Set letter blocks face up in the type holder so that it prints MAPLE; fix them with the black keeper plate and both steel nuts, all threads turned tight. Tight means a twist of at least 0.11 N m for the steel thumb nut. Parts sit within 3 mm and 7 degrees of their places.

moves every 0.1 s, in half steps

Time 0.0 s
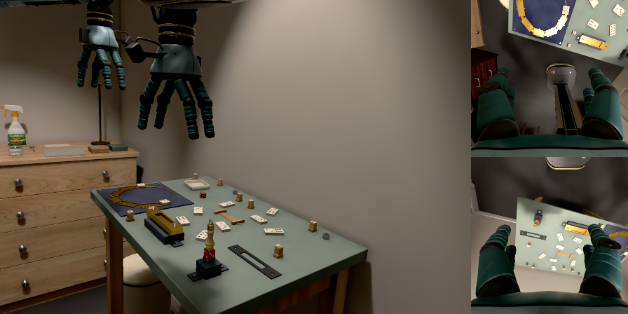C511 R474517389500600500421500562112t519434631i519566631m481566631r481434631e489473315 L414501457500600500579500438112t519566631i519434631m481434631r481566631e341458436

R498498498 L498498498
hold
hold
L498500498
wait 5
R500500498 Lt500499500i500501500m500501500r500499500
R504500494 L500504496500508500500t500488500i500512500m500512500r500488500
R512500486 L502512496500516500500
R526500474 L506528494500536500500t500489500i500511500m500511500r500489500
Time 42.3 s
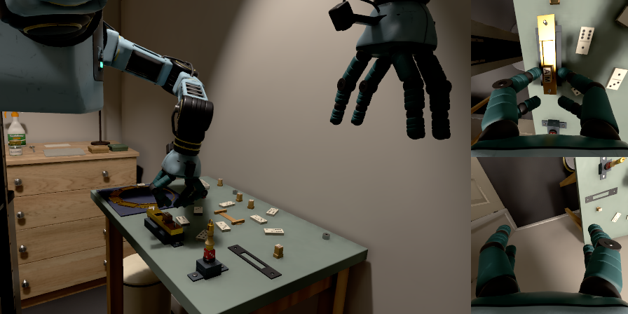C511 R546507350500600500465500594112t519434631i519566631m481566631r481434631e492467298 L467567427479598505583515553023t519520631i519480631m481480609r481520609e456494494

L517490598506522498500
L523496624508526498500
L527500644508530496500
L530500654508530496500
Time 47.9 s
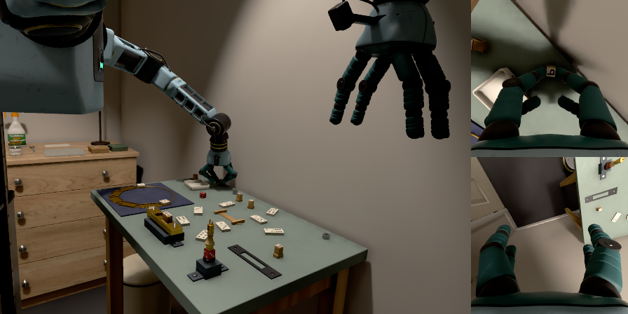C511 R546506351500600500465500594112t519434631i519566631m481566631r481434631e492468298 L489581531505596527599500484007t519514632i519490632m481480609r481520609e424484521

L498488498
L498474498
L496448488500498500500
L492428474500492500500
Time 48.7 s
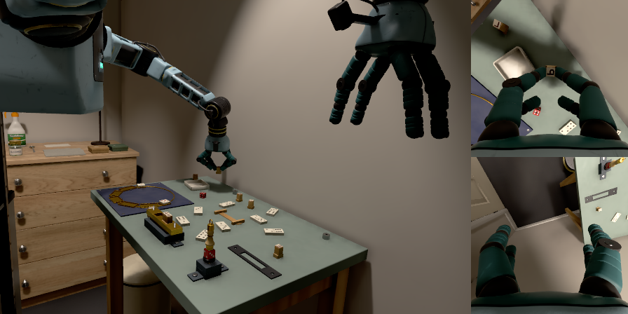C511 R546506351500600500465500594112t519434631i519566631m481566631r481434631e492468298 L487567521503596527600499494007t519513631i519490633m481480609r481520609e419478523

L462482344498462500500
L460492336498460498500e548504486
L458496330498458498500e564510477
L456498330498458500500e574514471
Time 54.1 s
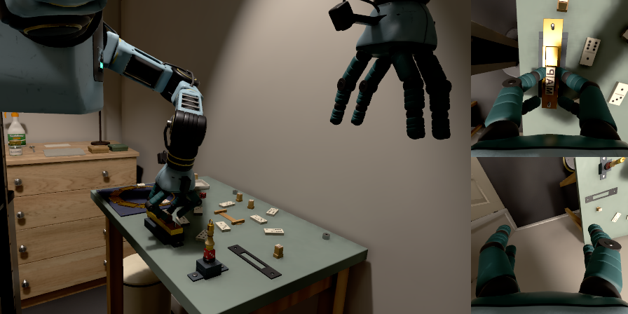C511 R546507350500600500465500594112t519434631i519566631m481566631r481434631e493468298 L464574426479596517578506563007t519513631i519490633m481480609r481520609e458500488

Lt500512500
Lt500516499i500493499
Lt500507500i500492499
Lt500498500i500496499
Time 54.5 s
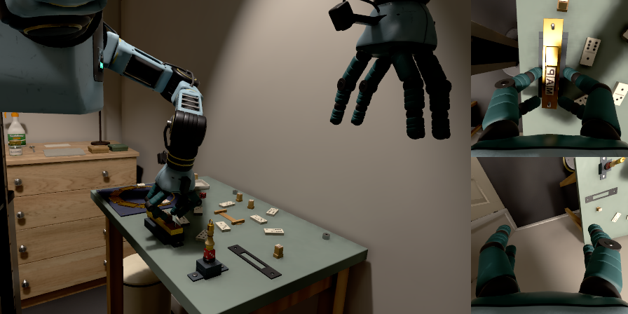C511 R546506350500600500465500594112t519434631i519566631m481566631r481434631e493468298 L464574426479596517578506563030t519527631i519481632m481480609r481520609e458500488

Lt500493501i500498500
hold
Li500501500
hold
hold
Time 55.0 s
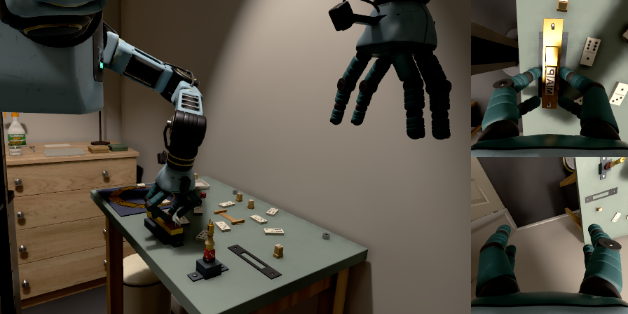C511 R546506350500600500465500594112t519434631i519566631m481566631r481434631e493468298 L464574426479596517578506563024t519520632i519480632m481480609r481520609e458500488

L498488502
L498476502500502500500
L498462510500506500500
L496456520500516498500
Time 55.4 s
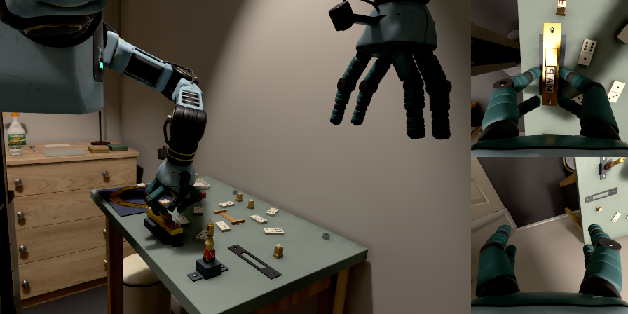C511 R546507350500600500465500594112t519434631i519566631m481566631r481434631e493468298 L464570427479596517579506561024t519520632i519480632m481480609r481520609e458498489

L494462544498536498500
L491474570496556496500
L487486604494578496500
L485494632492594496500
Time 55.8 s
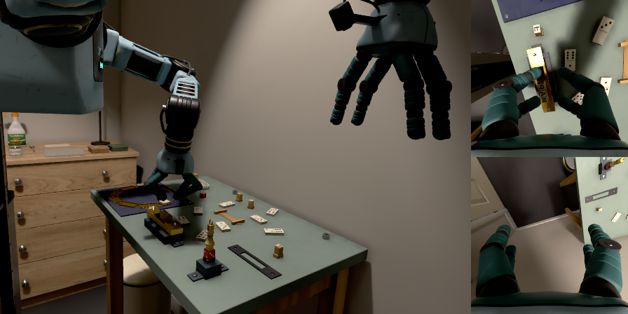C511 R546507350500600500465500594112t519434631i519566631m481566631r481434631e493468298 L463566438487597520593506535023t519520632i519480632m481480609r481520609e455493497

L484496656492606496500e397432617
L484498672492610496500e365424621
L482496680490612498500
L482496682490614500500e293450598
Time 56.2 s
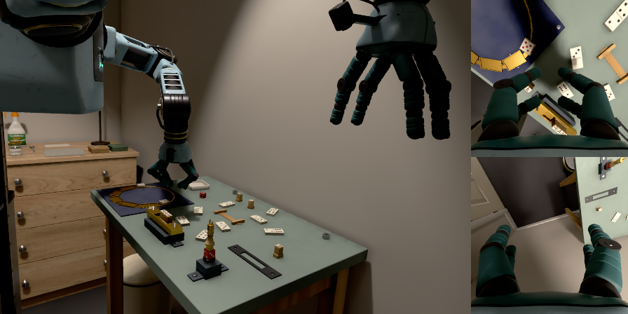C511 R546507350500600500465500594112t519434631i519566631m481566631r481434631e492468298 L462566464500598518597504478023t519520632i519481632m481480609r481520609e436482516

L484496684490614502500e275472570
L486496688492614502500e278488538
L488498694492614504500
L490498698494614504500
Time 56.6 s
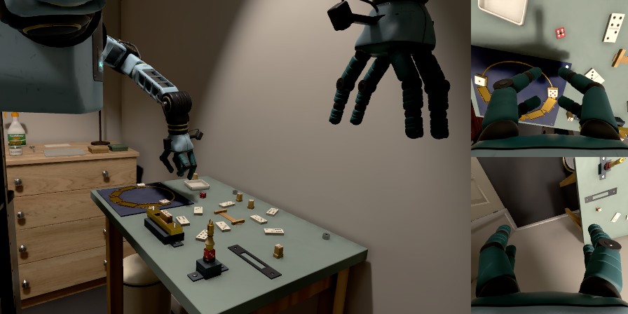C511 R546506351500600500465500594112t519434631i519566631m481566631r481434631e492468298 L461566493506599509567503426023t519520632i519481632m481480609r481520609e402478525

L494498700494614506500
L496496700494614506500
L500496700496614508500
L502496696498612508500
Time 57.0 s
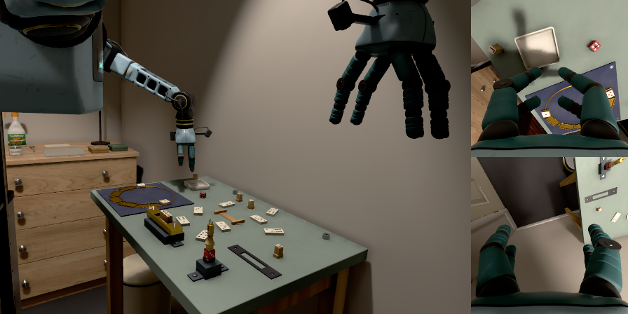C511 R546506351500600500465500594112t519434631i519566631m481566631r481434631e493468298 L460566524506600501513501401023t519520632i519481632m481480609r481520609e388478523

L506500680500608508500
L508506658500602508500
L507520622502584506500
L507532588504564506500
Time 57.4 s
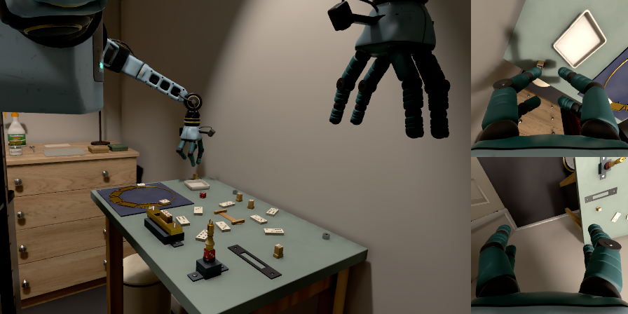C511 R546506351500600500465500594112t519434631i519566631m481566631r481434631e493468298 L461567546502600498467499406023t519520632i519481632m481480609r481520609e395477524

L505534552504540504500e554504503
L502530524
L502520508
R498500498 L500510500
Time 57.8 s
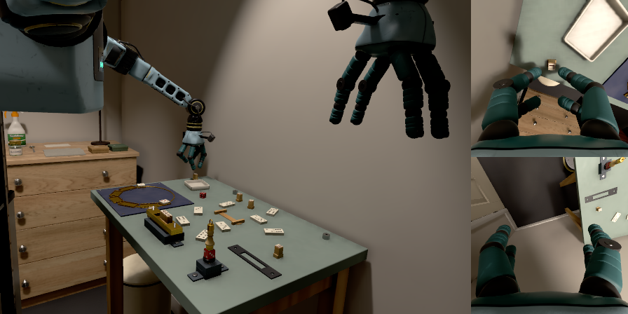C511 R546506351500600500465500594112t519434631i519566631m481566631r481434631e492467298 L462572553500600499451500413023t519520632i519481632m481480609r481520609e402478525

hold
hold
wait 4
L500498496
hold
